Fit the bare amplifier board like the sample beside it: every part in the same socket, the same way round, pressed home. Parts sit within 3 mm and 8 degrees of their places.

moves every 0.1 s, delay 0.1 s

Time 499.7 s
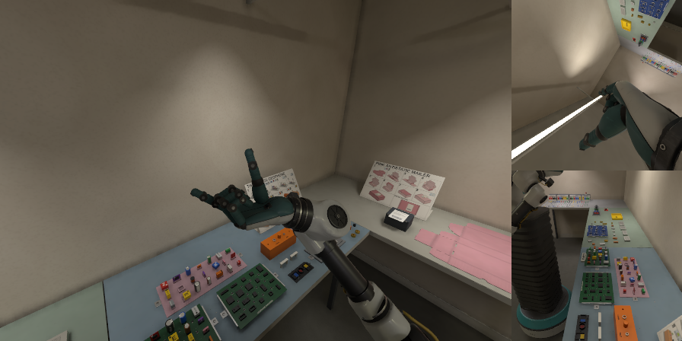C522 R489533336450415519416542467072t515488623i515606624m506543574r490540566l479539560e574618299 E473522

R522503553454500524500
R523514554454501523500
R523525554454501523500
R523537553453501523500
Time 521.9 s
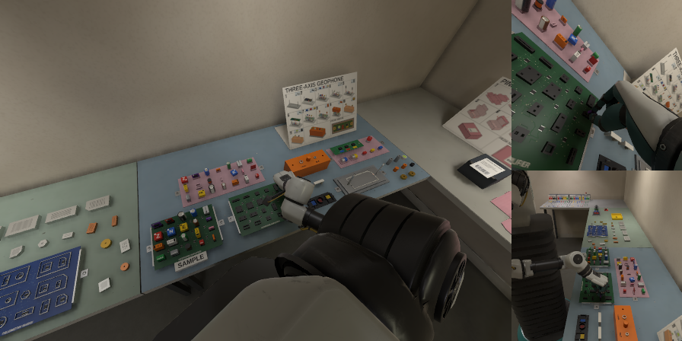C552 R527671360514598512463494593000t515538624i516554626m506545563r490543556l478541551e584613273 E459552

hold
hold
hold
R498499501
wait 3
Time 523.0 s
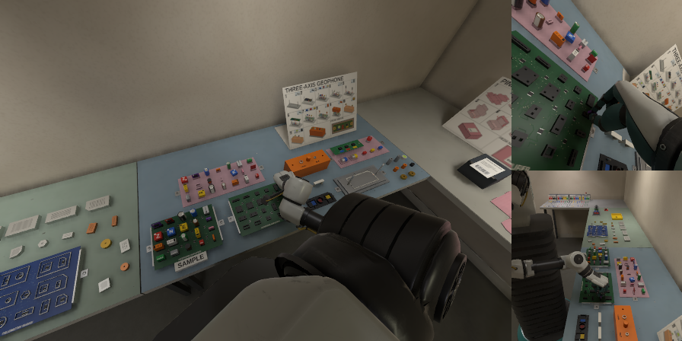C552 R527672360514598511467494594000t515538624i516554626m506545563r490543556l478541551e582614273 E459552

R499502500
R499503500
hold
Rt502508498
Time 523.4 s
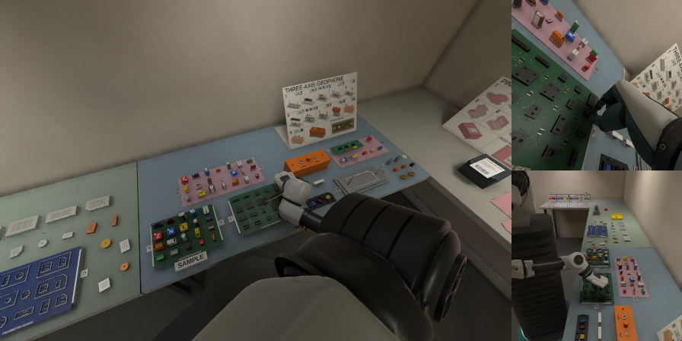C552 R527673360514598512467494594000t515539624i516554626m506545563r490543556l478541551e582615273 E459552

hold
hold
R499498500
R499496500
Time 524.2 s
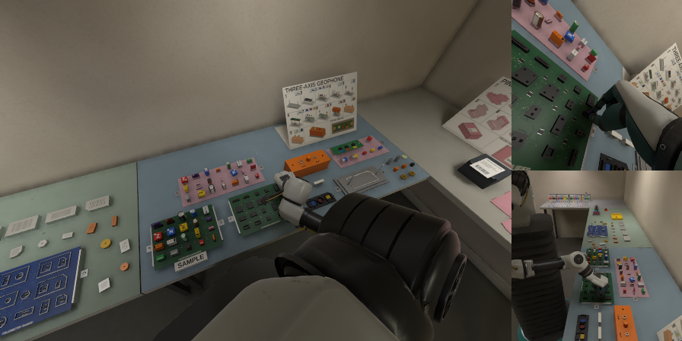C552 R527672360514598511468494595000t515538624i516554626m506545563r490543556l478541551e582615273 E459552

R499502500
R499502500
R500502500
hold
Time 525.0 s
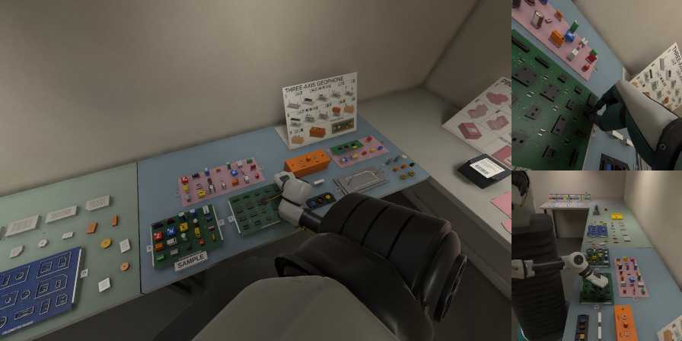C552 R527673360514598511468494595000t515538624i516554626m506545563r490543556l478541551e581615273 E459552

R499501499504500501500t505527488i506473486
R500503498505500502500
R500504498506500502500m500500499r500501499
R500506498504500502500l500500499
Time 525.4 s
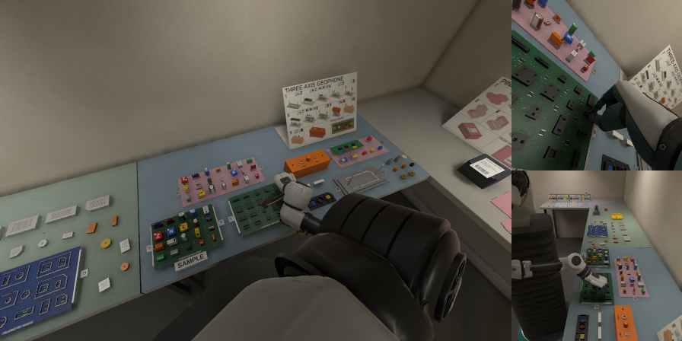C551 R527673360512597519468486594000t515539624i516553625m506545564r490543557l478541552e582615269 E459552

R500507499502500501500
R501507499
hold
hold
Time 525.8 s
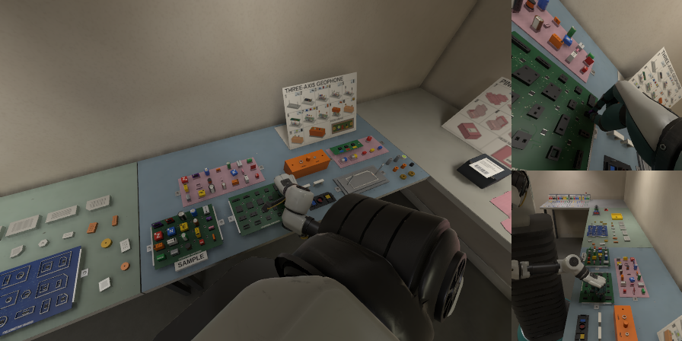C551 R527673360511597521468483593000t514540624i516554625m506545563r490543556l478541551e582615268 E459552

R502508500502501501500t506529485i507469482
R504509500503501501500t507535480i508463476
R504509499502500501500t506536479
Ri509461475
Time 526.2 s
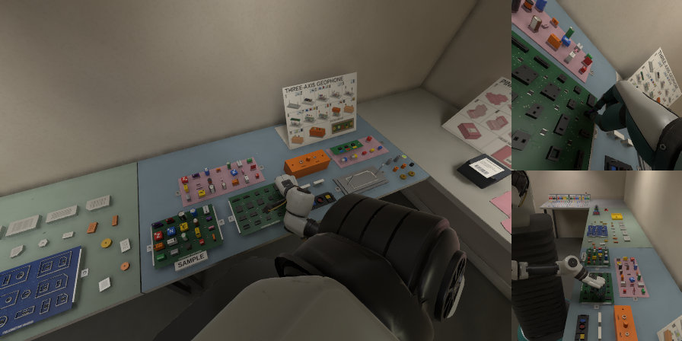C551 R528674360509596525469479592000t514542623i516555626m506545563r490543556l478541551e583615268 E459552

R500508499t506534480i509460474
R498508498
R498507499t506532482i509459473
R500507500
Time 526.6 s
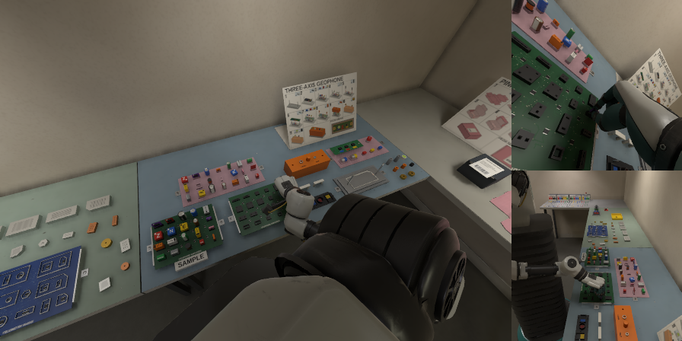C551 R527674360509596526468478592000t513544622i516556626m506545563r490543556l478541551e582615267 E459552

R503507501
R505508502
R505508501
Rt507533481i509460474
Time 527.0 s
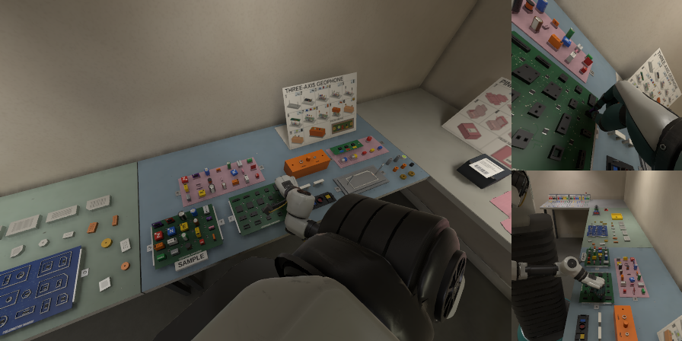C551 R528675360508596526469478592000t514544622i516556626m506545563r490543556l478541551e583615267 E459552

R501508500
R499508499
R500508500
R502508501
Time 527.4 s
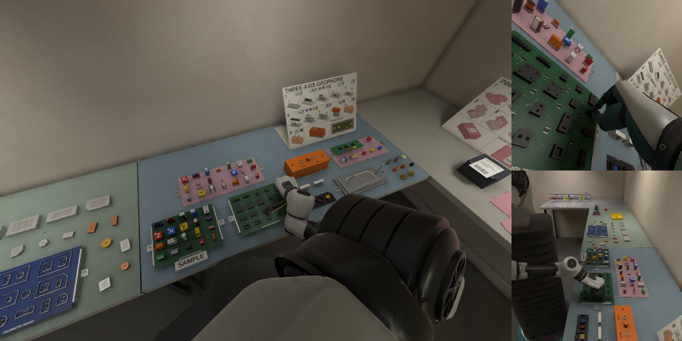C551 R527675360509596526469478592000t513545621i516557626m506545563r490543556l478541551e582615267 E459552

hold
hold
R501504500
R500500499t506524487i507467483
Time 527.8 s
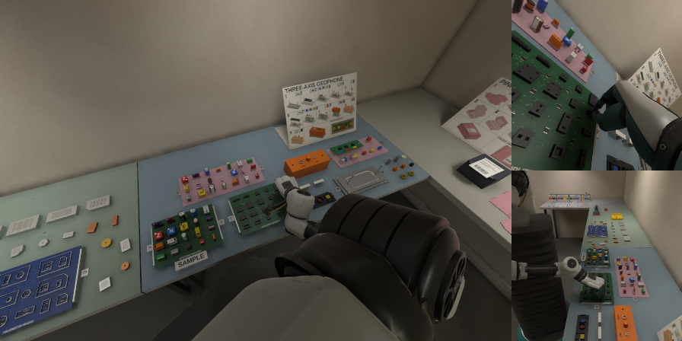C551 R528675360509596525469478592000t513545621i516557626m506545563r490543556l478541551e582615267 E459552

R500500499t502508497i502488496
Rt500499500i500501500
Rt500497500i500503500
Rt500495500i500504499
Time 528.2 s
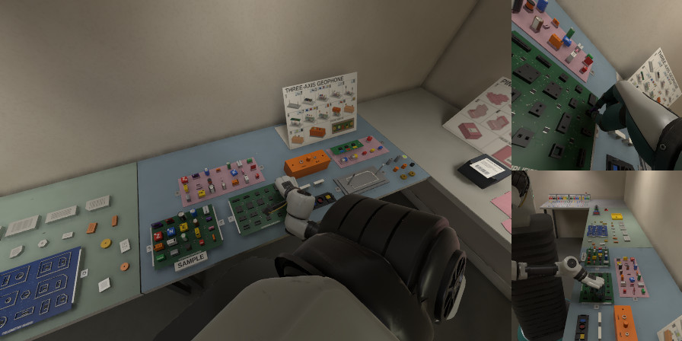C552 R528675359509596525469479593000t513543622i516560627m506545563r490543556l478541551e582615266 E459552

Rt501490502i499505499m500499505r500498503l501499503
Rt501489502i499504499m500499504r500499503
Rt501493502i499501500m500499507r500498506l501498506
R498497500t501497501i500499500m500500504r500499504l500499503
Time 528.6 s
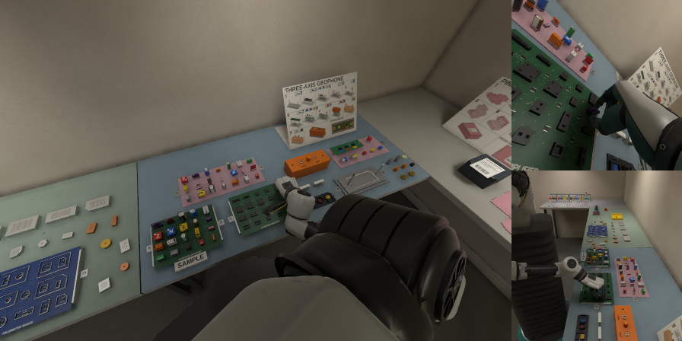C552 R528675359509596525469479593007t514532624i515564625m506544568r490542560l479540554e582615265 E459552

R498490500m500501504
R499484500m500500502r500500502l500500502
R499488500m500500502
Rm500500502r500500502
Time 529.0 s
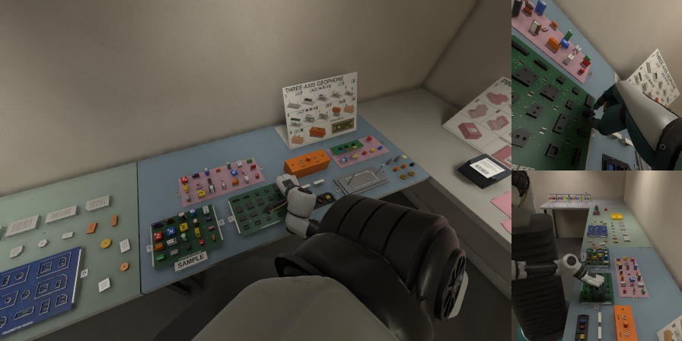C552 R528671359509596525469479593007t515531624i515563626m506544572r490541563l478539557e585612267 E459552

Rm500500502r500500502l501500502
hold
R498499501m500500501r500499502
R497498503497497498500
R496497504494495497500
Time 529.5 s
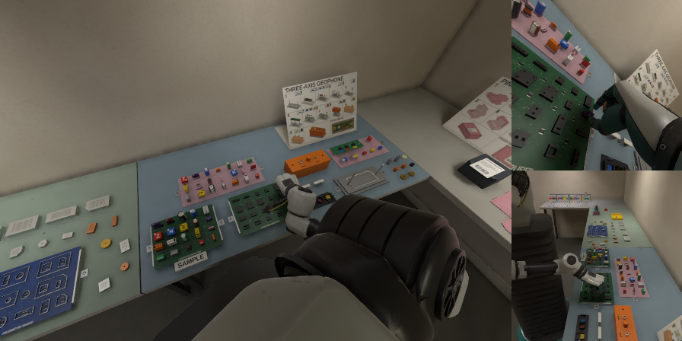C552 R528671359510597523467481592007t515531624i515563626m507544574r490540566l479539559e585612268 E459552

R497497503496496497500
R498498501
hold
Rt500504500i500495500
hold
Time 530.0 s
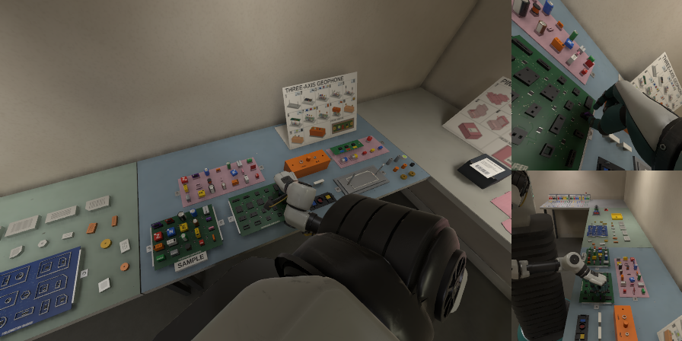C552 R527670360511597520463485592007t515531624i515563626m507544574r490540566l479539559e585612270 E459552

Rt500504500i501494500
Rt500504500i501494500
Rt500504500i501494500
Rt500504500i501494499
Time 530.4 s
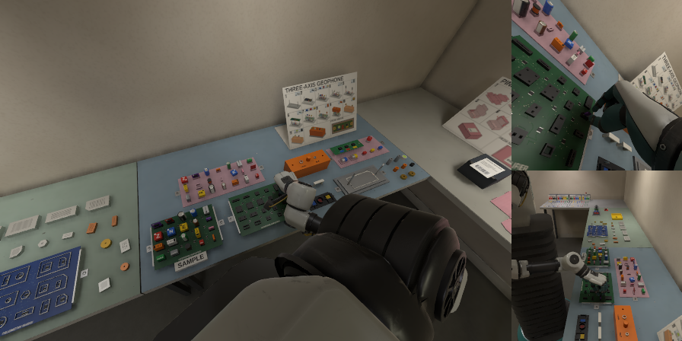C552 R527670360511597520463485592000t515537624i516556626m507544574r490540566l479539559e585612270 E459552

Rt500504500
Rt500504500i500498500
Rt500504499i500496499
Rt502516493i503483493m500500498r500501498l500500498
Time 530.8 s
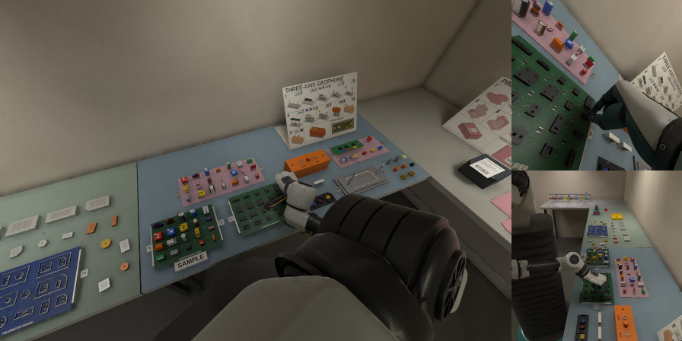C552 R527670360511597520463485592000t515540625i517553626m507544574r490540566l479539559e585612270 E459552

Rt502521491i504478490m500500497r500500497
Rt501511496i502488495m500500497l501500497
R499501500t501503499i501496499m500500497r500500497
R500502499t501502499i501497499m500500497r500500497l501500498
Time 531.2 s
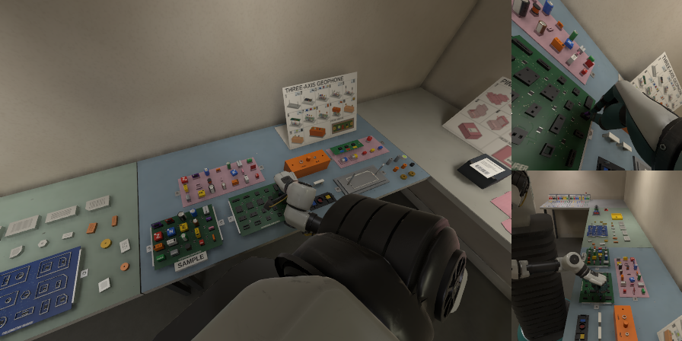C552 R527670360511597520463485592000t514541624i517551625m507544570r491540563l479539556e585612270 E459552

R500503499m500500497r500500497l500500498
R500503499t502509496i502490496r499501498l500501499
R499503500t502517494i502487494
R499504500t504530486i505475486l500501499
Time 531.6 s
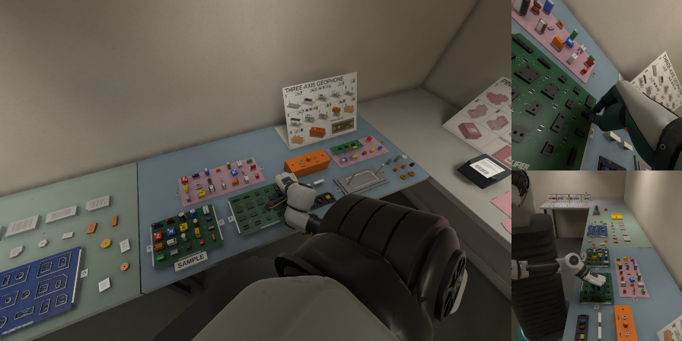C551 R528671360511597521463485592000t514539624i518548624m507544567r490541560l479540555e585612270 E459552

Rt505535483i506472483m500500498r500501498
R500504500t505529487i505477487l500501498
Rt508538479i508466477m500501498r500501498
Rt508535482i507467479m500501498r500501498l500501498
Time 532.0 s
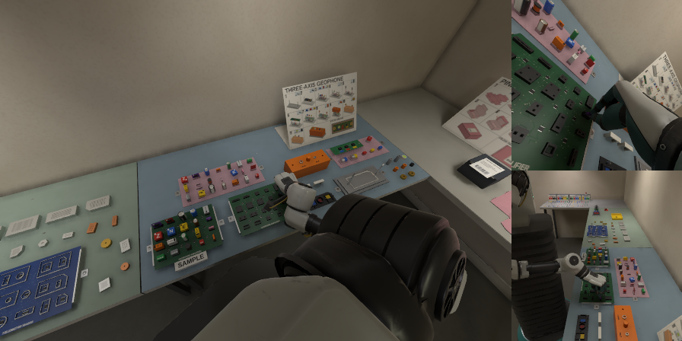C551 R527671360511597521463485592000t511542623i517548625m507544565r490542558l479541553e585612270 E459552

Rt508531485i506471483
R500506499i506470482
R500509498t509531484i506469481
R501511498t510532483i507469480
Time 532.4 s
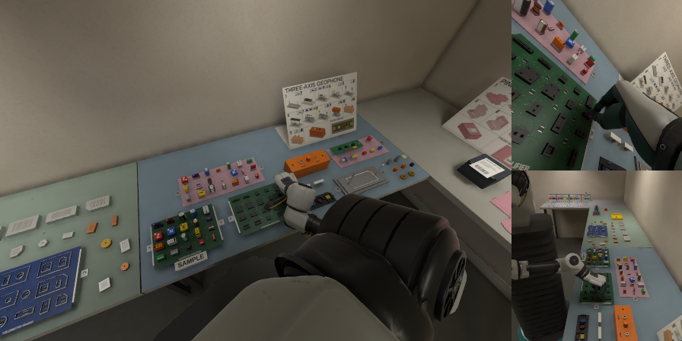C551 R527671360511597521463484592000t508544623i518545624m507545564r490542557l478542552e584613270 E459552

R503513499t511532483i506470481
R502513499t511533482i507470480
R502514498498501500500t511534481i507469479m500500499r500501499
Rt512535480i507469478
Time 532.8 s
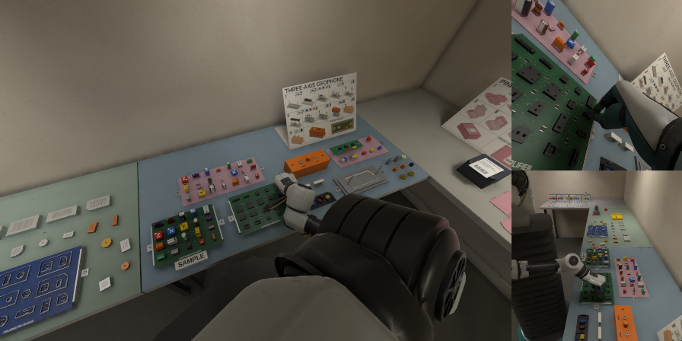C551 R527672360511597522463484591000t508544623i518545623m507545564r490542557l478542552e584613270 E459552

hold
R504513500
R506513500
R506513500
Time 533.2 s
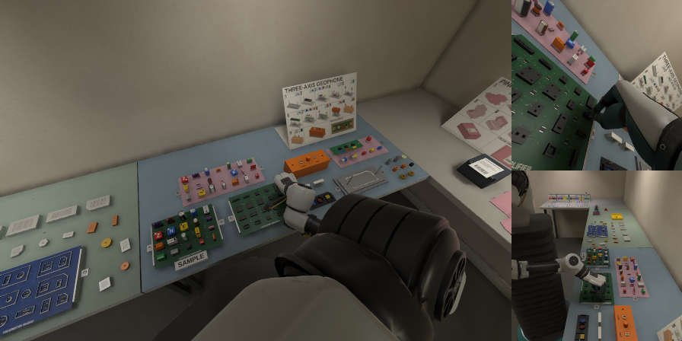C551 R527672361510597521463484592000t508544623i518544623m507545563r490543556l478542551e585613271 E459552

hold
R504513499
R503513498
hold
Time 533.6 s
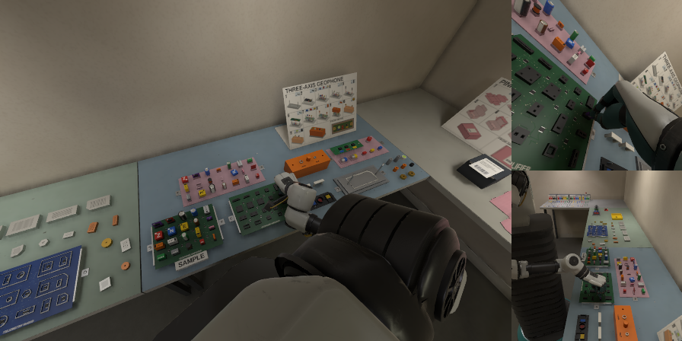C551 R527672361510597521463484592000t508544623i518544623m507545563r490543556l478542551e585613271 E459552

hold
R500508500
R499504500
R500506500
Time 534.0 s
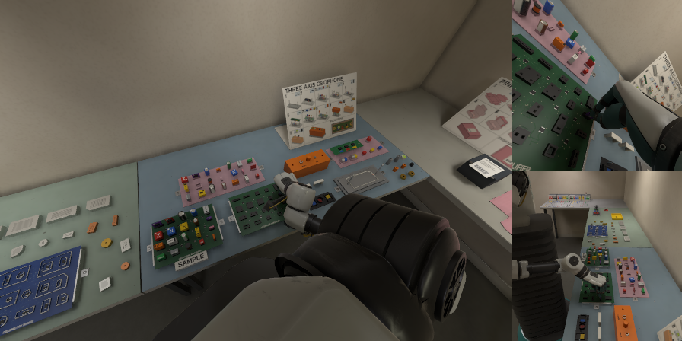C551 R527672360511597520464485592000t508544623i518544623m507545563r490543556l478542551e584613271 E459552

R501509499
R502511498
R503513498
R502514498
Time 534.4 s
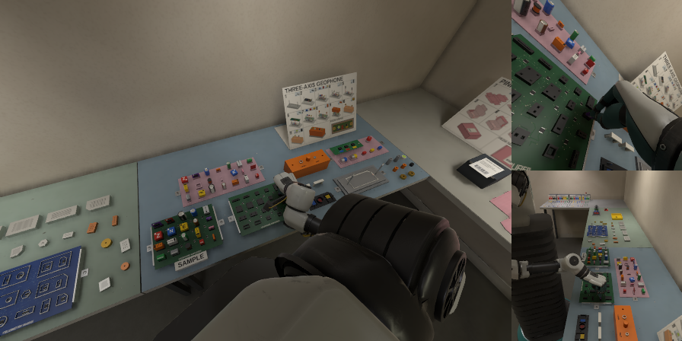C551 R527672361510597521463484592000t508544623i518545623m507545563r490543556l478542551e584613271 E459552

R501515498
hold
hold
R504512498
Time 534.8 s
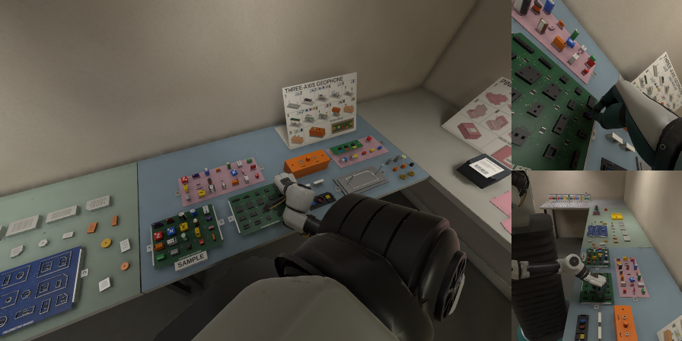C551 R527672361511597521463484592000t508545623i518545624m507545563r490543556l478542551e583614270 E459552

R506512499
R506512499
hold
R504512498
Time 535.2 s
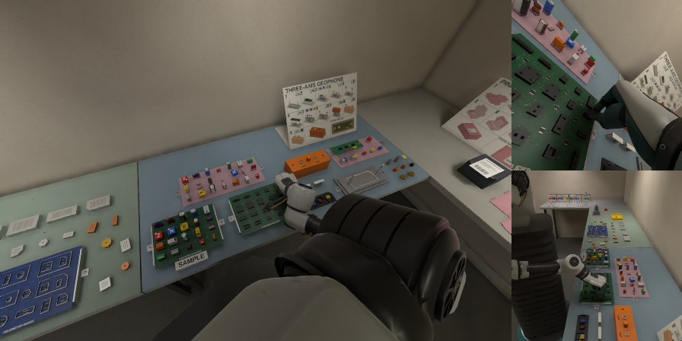C551 R528672361510597521463484592000t508544623i518545624m507545563r490543556l478542551e585613271 E459552

R503512498
hold
hold
R502510498
R501508498
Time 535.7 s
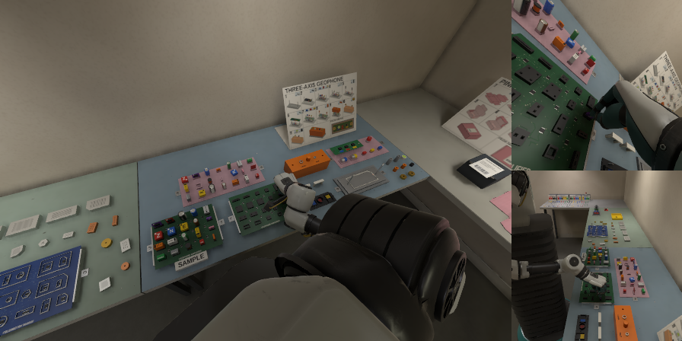C551 R527672361510597521463484592000t508545623i518545624m507545563r490543556l478542551e584613271 E459552

R501510497
R502512497
R502513497
R501514496
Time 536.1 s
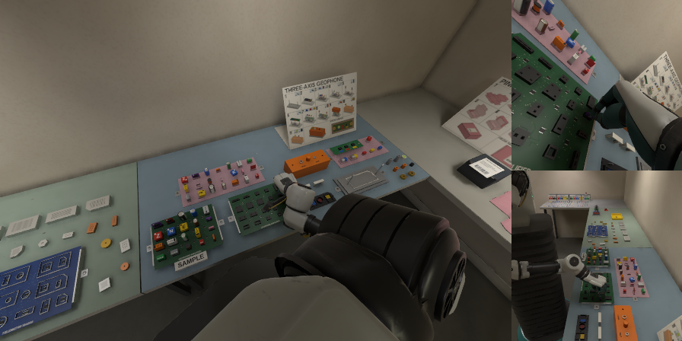C551 R527672360510597521463484592000t508545623i518545624m507545563r490543556l478542551e583614270 E459552

hold
hold
R504514498
R506514498
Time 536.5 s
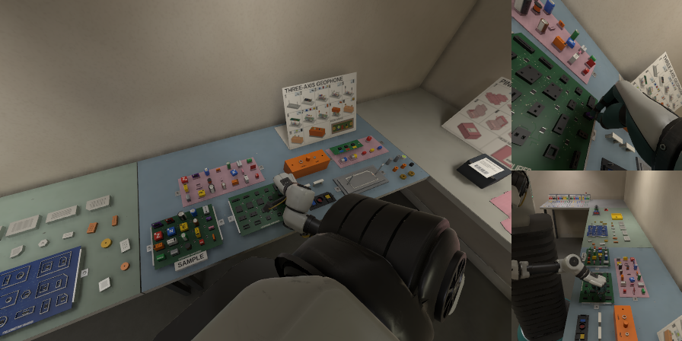C551 R527673361511597522463483591000t507545622i518545624m507545563r490543556l478542551e583614270 E459552

R506514498
hold
R504514498
R503514497
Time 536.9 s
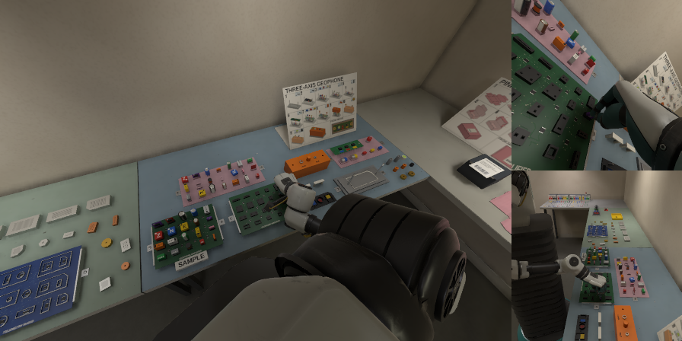C551 R527673361510597522463483592000t508545623i518545624m507545563r490543556l478542551e584613271 E459552

hold
hold
R501506498
R500499500
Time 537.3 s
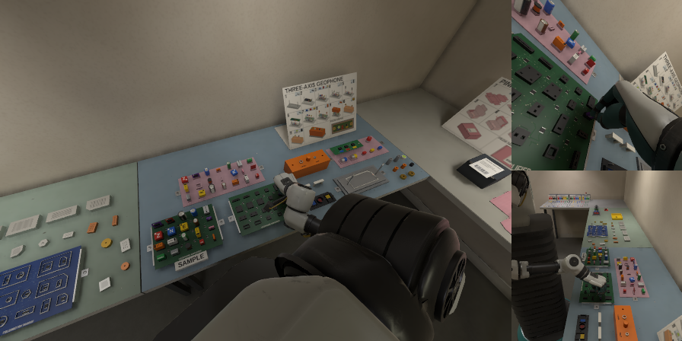C551 R527673361510597521463484592000t508545622i518546624m507545563r490543556l478542551e584613270 E459552

R499496500
R499493499t512534481
R499491499t510524488i504478487m500499502r500499502l501499501
R499494499t508499499i499505500m500500505r500496504l501498505
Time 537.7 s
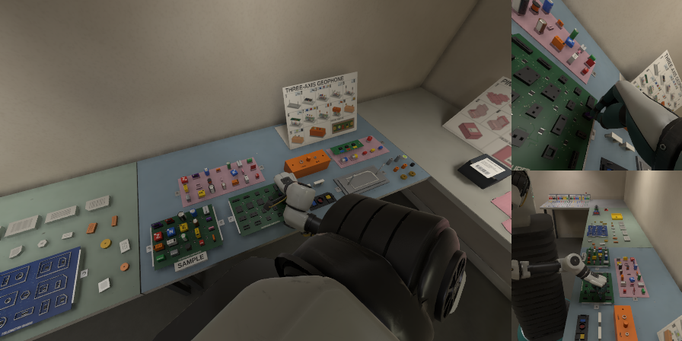C552 R527671360511597520464485592000t509554619i520534618m507545563r490543556l478542551e585612270 E459552

R499497500t506480505i496525507m500498509r500498508l500499505
R499498500t506480506i496526507m500499506l500499504
Ri496523507m500500506r500500504
Rm500500504r500500502l500500502
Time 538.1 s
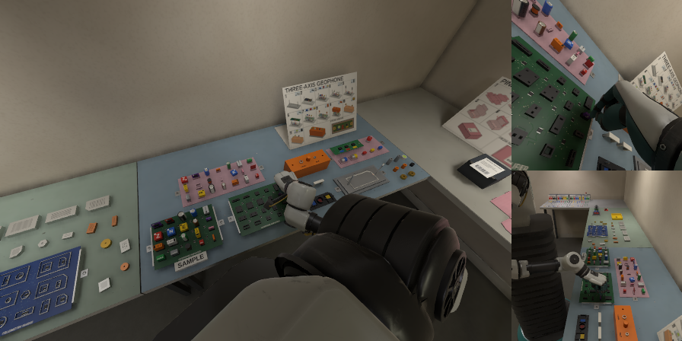C552 R527670360511597520464485592000t508547620i518544620m507544570r490540563l478540556e586612271 E459552

R497498501m500500502r500500502l500500502
R491491506500498500500t501498500m500500501
R482485513500496500500
R469488522499488499500
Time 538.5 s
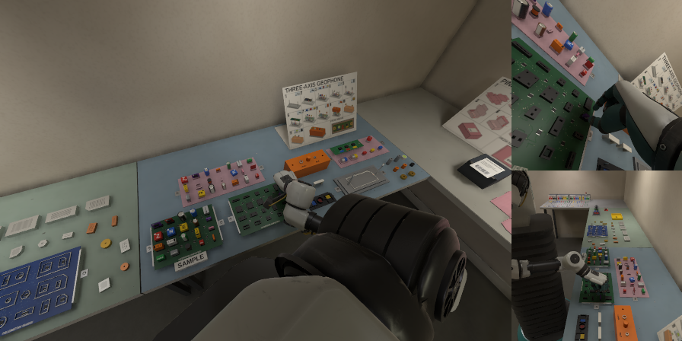C552 R525667362510597520462485591005t515533624i515561625m507544574r490540566l478540559e584613274 E459552

R460495529498478499500t500499500i500501500l501499501
R459499531499471499500t500499500
R464501528499468499500i500501500
R469502524499467499500
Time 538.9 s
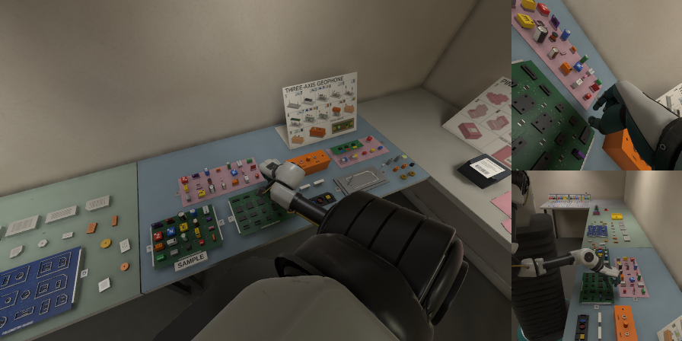C552 R511666372506598521438487577006t515532624i516561625m507544574r490540566l479539560e575618283 E459552

R473502521499466499500
R477503518499466498500
R478504517499466498500
R478504517499465498500
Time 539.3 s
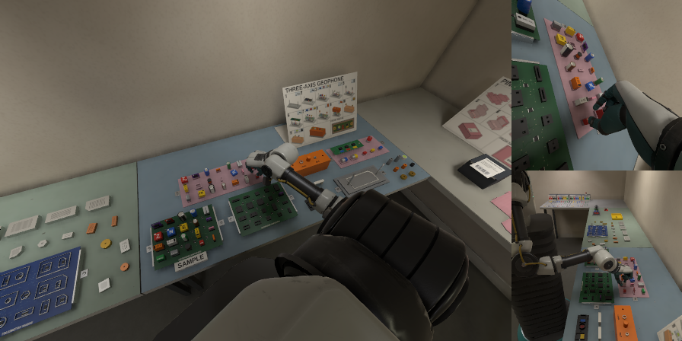C552 R498668382497598520406491532006t515532624i516562625m507544574r490540566l479539560e562616302 E459552

R479504516500465498500
R481504514500467499500
R483505512500470499500
R487507508501477499500
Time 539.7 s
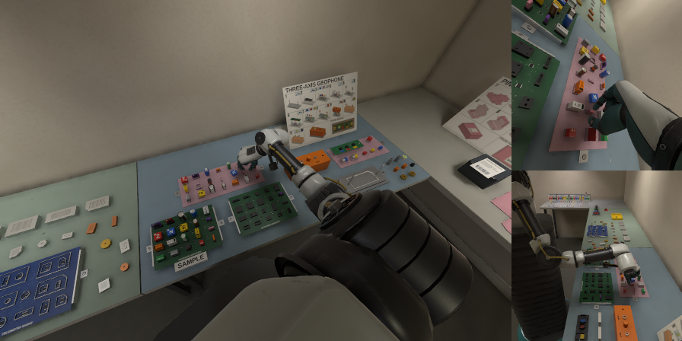C552 R489671389491598516402493483006t515532624i516562625m507544574r490540566l479539560e542612317 E459552

R492507504501484499500
R497504500500492499500
hold
hold
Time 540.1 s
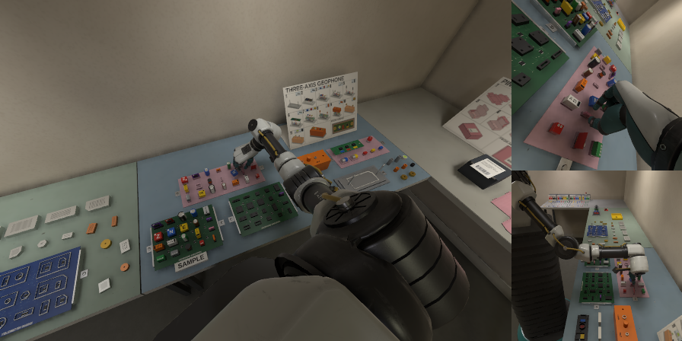C552 R486673391488598514407494464006t515532624i516562625m507544574r490540566l479539560e534609321 E459552

hold
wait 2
R500498498
hold
R501497498
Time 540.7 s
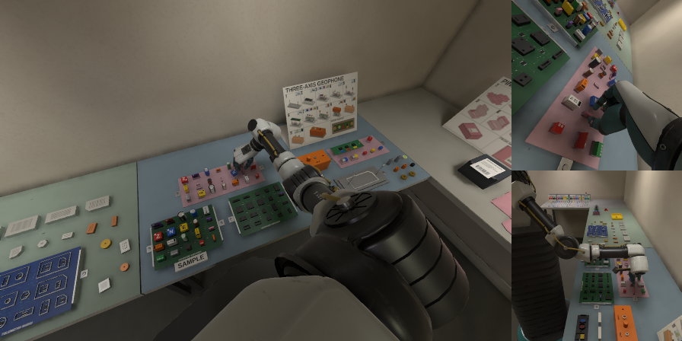C552 R486674391489598514407494464006t515532624i516562625m507544574r490540566l479539560e534609322 E459552

hold
R500498498
hold
R500501499
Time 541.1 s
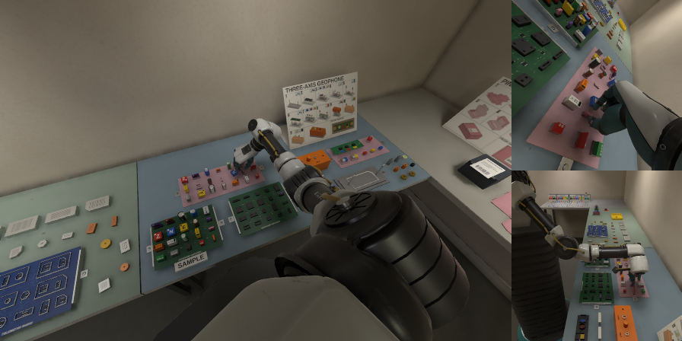C552 R486673391489598514407494464006t515532624i516562625m507544574r490540566l479539560e534609321 E459552

R500504499501501501500
R500506499
R500506498t500502500i500498500
R500503498t500505500i500496500
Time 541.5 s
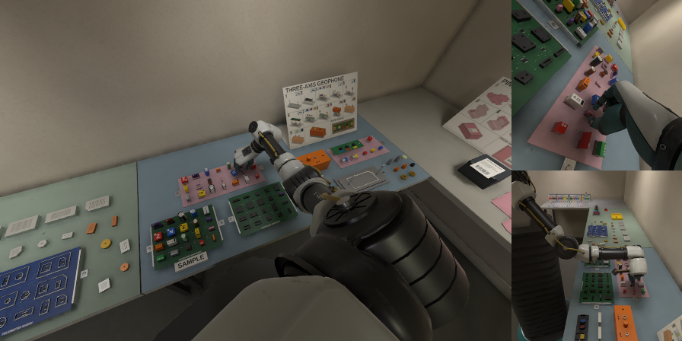C552 R486676391488598515407494465006t515532624i516562625m507544574r490540566l479539560e533609321 E459552

R500500498t500505500i500495500
Rt500505500i501495500
Rt500504500i501495500
Rt500504500i501495500
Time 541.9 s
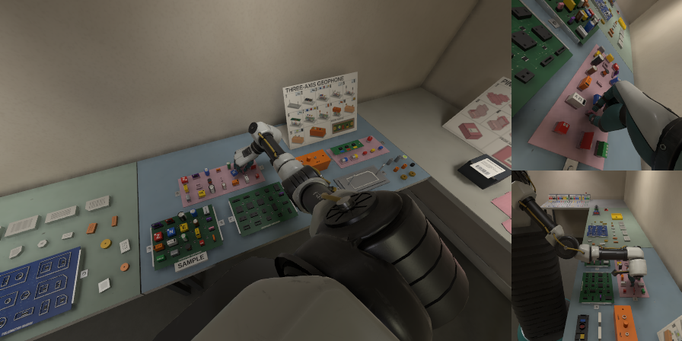C552 R486677391488598515407494465000t515537625i516556626m507544574r490540566l479539560e533609321 E459552

Rt500501499i500498499
Rt501506498i501494498m500500498r500500498l500501499
Rt501509497i501492497m500500497r500500497l500500497
Rm500500497
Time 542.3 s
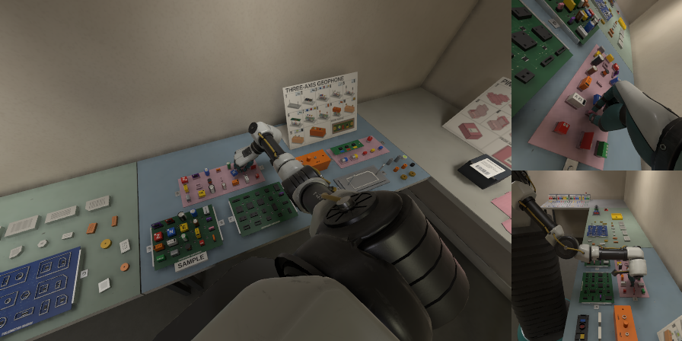C552 R486677391488598515407494465000t515538624i516555626m507544573r490540565l479539558e533609321 E459552

Rt501509497i501492497m500500497r500500497l501500497
R500494499m500500497r500500497
R500489498m500500497l501501498
R503483496500505500500m500500497r500500497l500500498
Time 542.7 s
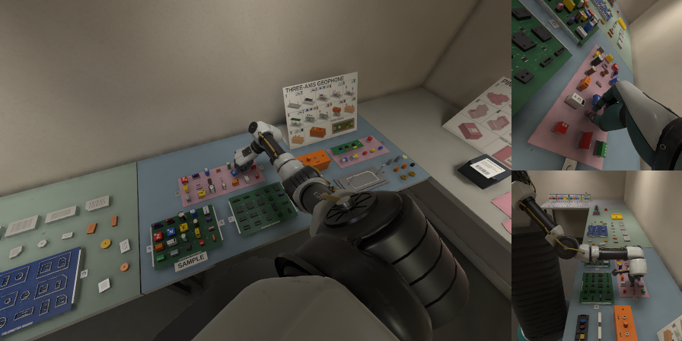C552 R486675391488598515407494465000t515539624i516555625m507544569r491540561l480539555e534609321 E459552

R507477493500513500500
R511475489500518500500m500500497r499500497l500500498
R515480484500525500500
R518486480500531500500m500500497r500501498l500501498
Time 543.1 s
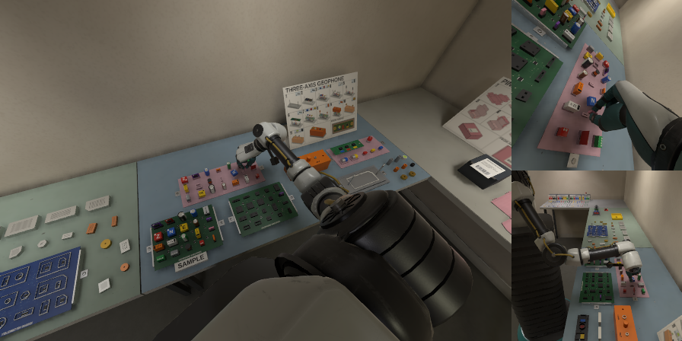C552 R490667388492598517401494485000t515539624i516555625m507544566r490540559l479540553e546613315 E459552

R520490478500533500500
R521492477500534500500
R522493477500534501500m500501499r499501499l500501499
R524495475500534501500
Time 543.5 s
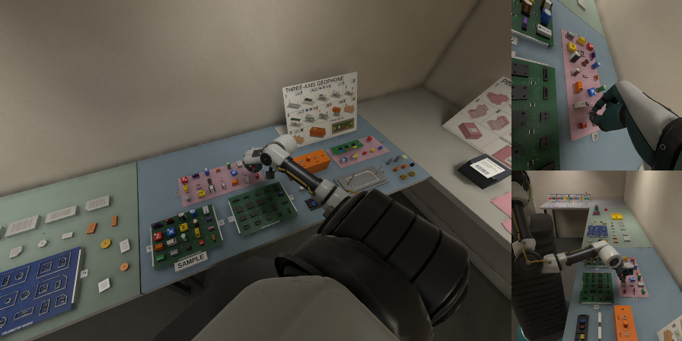C552 R501663378502598518409494540000t515539624i516555625m507545564r490541557l479541552e570615297 E459552

R526497474500534500500
R530498471500535500500i502491497r500502499l500501500
R536500467500535500500
R541504462500533499500
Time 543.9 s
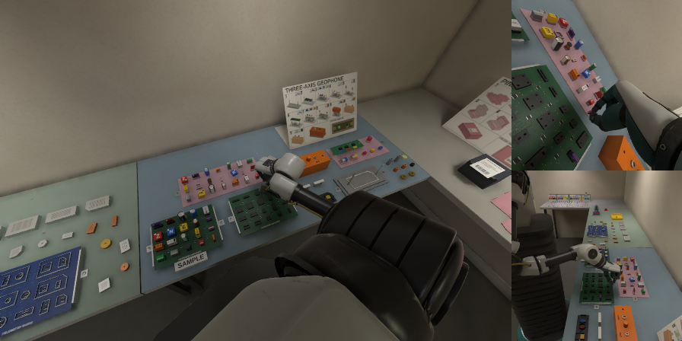C552 R514662365509598515440493579000t515539624i517555626m507545563r490543556l478542551e581613282 E459552

R542509462500525499500
R539515466500517499500
R526519477499509499500
R512520488
